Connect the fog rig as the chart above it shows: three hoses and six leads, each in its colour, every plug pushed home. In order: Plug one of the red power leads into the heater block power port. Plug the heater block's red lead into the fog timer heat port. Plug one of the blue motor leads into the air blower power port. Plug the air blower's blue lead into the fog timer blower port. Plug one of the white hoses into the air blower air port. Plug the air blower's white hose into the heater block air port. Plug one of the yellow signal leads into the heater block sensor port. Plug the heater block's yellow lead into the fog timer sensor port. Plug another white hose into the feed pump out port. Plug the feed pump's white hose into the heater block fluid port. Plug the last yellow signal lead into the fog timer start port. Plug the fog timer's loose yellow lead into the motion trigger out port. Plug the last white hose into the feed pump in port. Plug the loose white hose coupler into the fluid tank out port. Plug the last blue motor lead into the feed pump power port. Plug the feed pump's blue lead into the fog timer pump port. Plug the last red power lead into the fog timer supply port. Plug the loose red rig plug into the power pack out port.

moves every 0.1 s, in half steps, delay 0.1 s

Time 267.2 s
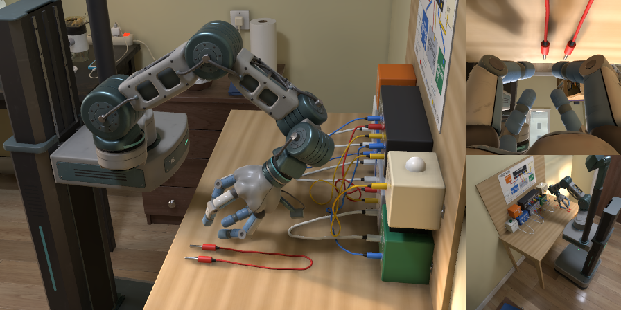C528 R482670506430570513439450439038t500471658i529500657m500528657r471500657e484585526

hold
hold
hold
R492506500499500502500t500501500i499500500
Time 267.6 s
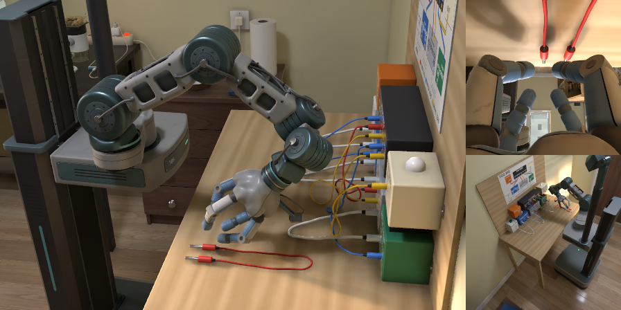C528 R481672506431571512438450439038t500471658i529500657m500528657r471500657e483586526

R485516502t500508497i489500496m500490496r511500496
R479528503500500506500t500503500i497500500m500497500r503500500
R477534502502500509500t500509497i487500495m500487495r513500495
R485532502502500507500t500498501i502500501m500503501r497500501
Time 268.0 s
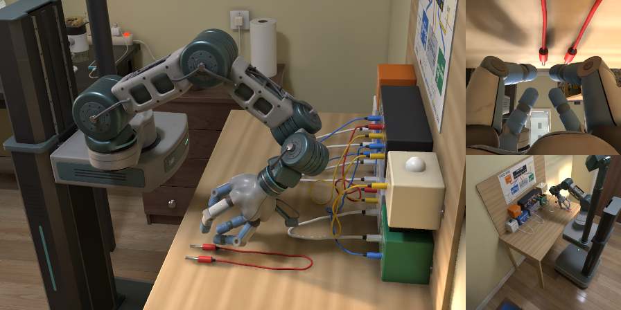C528 R478675507429569512440449439028t500476656i523500656m500523655r477500656e482589526

R494524500i504500502m500504502r496500502
R498520499m500506503r494500503
R500520500
R500516500
